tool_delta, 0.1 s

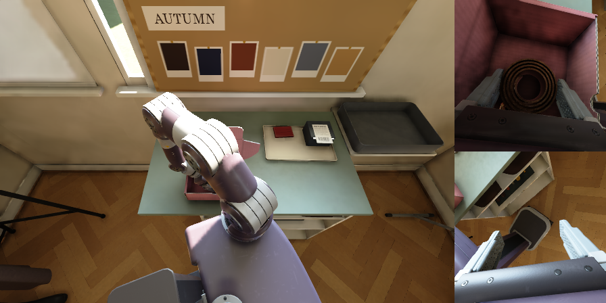R 415 541 -113, -6 90 42, 87 26 -42, 94. L -36 796 371, 65 76 1, 1 0 -100, 86. Base. Head 70 57. Camera 1635, 0 84 55, 100 0 0

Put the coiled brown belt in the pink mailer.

R500500500500500500500 L500499501500500500508 E499500
